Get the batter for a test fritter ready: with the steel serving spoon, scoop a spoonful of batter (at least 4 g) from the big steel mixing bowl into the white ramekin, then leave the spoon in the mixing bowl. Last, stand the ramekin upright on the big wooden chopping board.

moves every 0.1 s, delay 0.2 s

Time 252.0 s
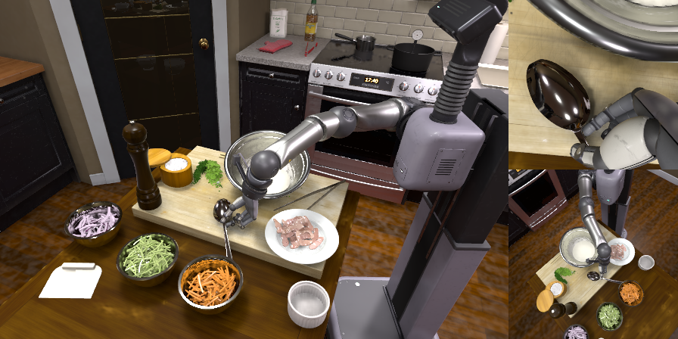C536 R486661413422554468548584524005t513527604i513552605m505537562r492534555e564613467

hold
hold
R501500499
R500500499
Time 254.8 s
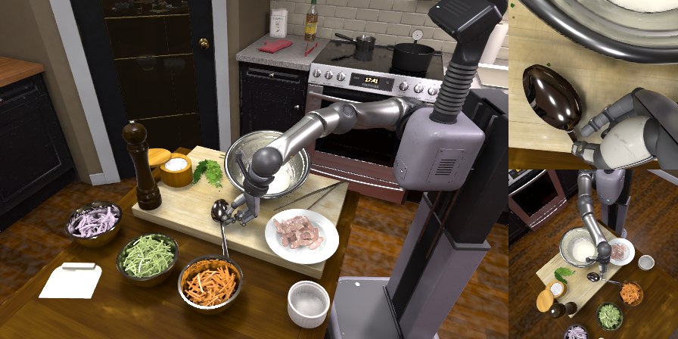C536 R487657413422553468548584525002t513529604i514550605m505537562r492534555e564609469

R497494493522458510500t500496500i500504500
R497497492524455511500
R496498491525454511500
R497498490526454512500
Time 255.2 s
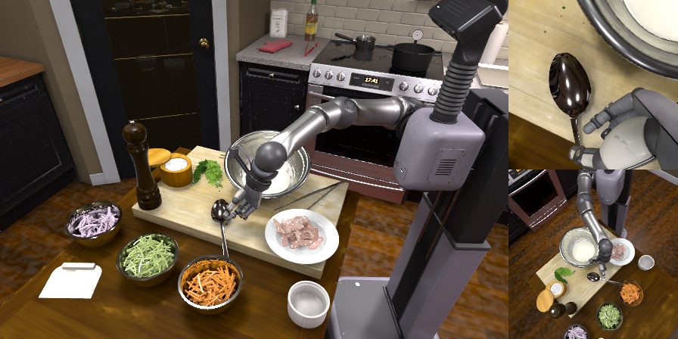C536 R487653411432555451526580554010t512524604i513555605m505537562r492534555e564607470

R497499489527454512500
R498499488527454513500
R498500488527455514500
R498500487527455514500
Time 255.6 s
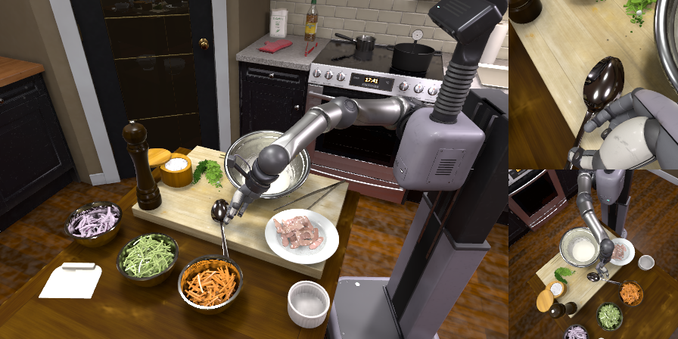C536 R487653407458565437472557577012t512522604i513557605m505537562r492534555e565607469

R498501487528456515500
R499501486528456516500
R500502485528457516500
R500503485529457517500
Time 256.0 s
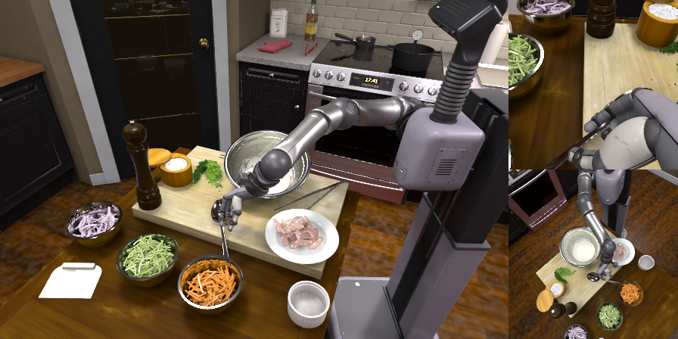C536 R486653403476577442431528567012t512522604i513557605m505537562r492534555e565607468

R501504485529458517500
R502504485529458518500
R503505484529459519500
R503507486526463518500
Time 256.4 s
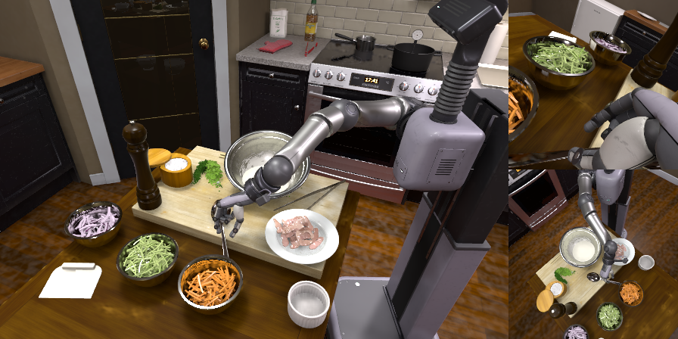C536 R486655398484592463403491520012t512522604i513557605m505537562r492534555e565608467

R503510488522469515500
R502512492515480510500
R501513496508489505500
R501511499
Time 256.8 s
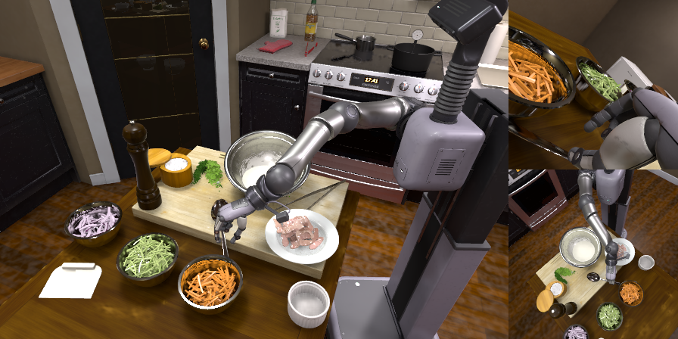C536 R487658394477595481406473478012t512522604i513557605m505537562r492534555e565609467

R501508500
hold
hold
hold
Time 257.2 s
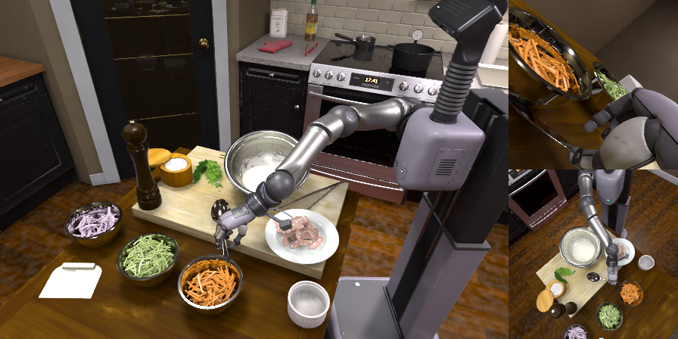C536 R487662394474596486410471467012t512522604i513557605m505537562r492534555e565612466

R501504500
R501508500t500501500i500499500
R501512500e498510501
R501512499500500501500e498511501
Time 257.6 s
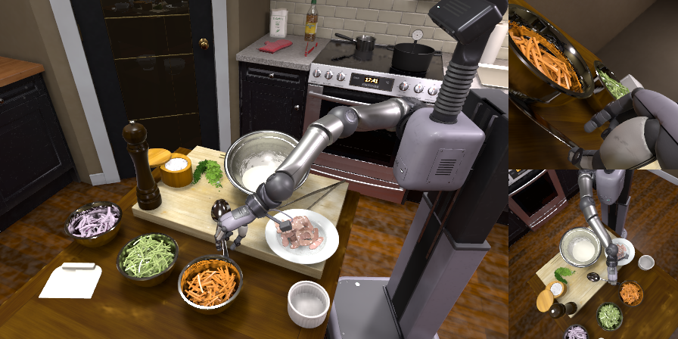C536 R487664394474596485410471467012t512522604i513557605m505537562r492534555e565613466

R500511500t500504499i500496499m500500499
R500508500t500499500i499500500m499500500
R501505500t500504499i500496499m500500499
Rt501507498i501493498m500500498r500500498
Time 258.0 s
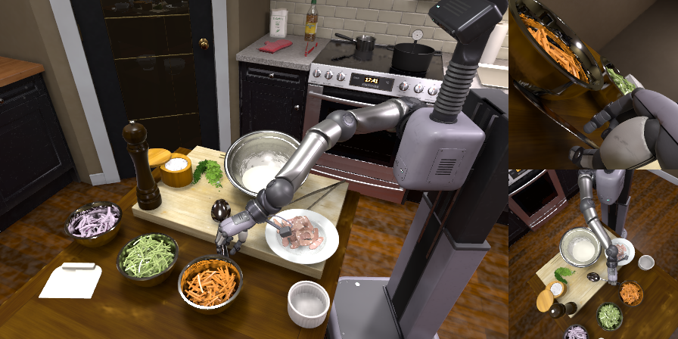C536 R487667393474595485410470467009t513524604i513554605m505537562r492534555e565615466

Rt501510498i502490497m500500497
Rt500499501i500500501m500500501r500500501
Rt499498502i499502502
Rt499496501i499504501r500500501
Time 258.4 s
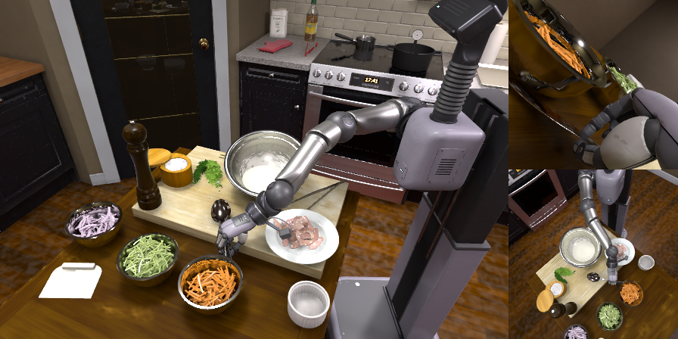C536 R487668393474595485410470467000t513530603i514548603m505537560r492534554e564616466

Rt500505499i500495499m500500499r500500498
Rt500503500i500498500m500500501r500501500
Ri500498500m500499500r500500501
Rt501505499i501495499m500500499r500500499
Rt501510497i502490497m500500497r500500497
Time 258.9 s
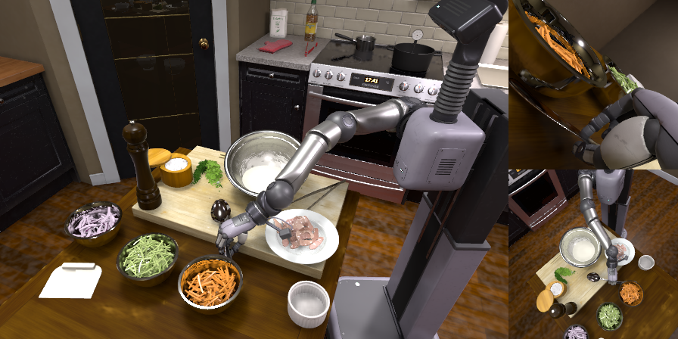C536 R487668393474595485410470467000t513530604i513548605m505537562r492534555e564616466

Rm500500497
Rt500504499i500497499m500500497r500500498
Rt500500501i499500500m500500497r500500498
R501498500r500500498
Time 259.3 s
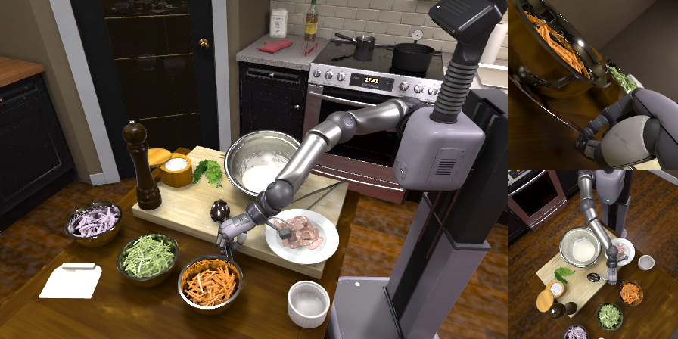C536 R487668393474595485410470467000t513534603i515544604m505536560r492534553e564616466

Rr500501498
R502497500t500502499i500499500r500501499
R503496501
R505494501r500500501
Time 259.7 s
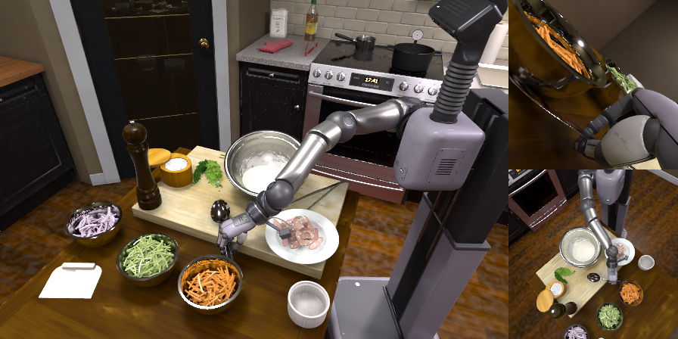C536 R487668393474595485410470467000t513533604i514545604m505537557r492534550e565616466

R506493502t500501500i500499500m500500501
R506491501501500499500t500500501i500501500
R506489501m500500502r500500502
R506487500502499499500
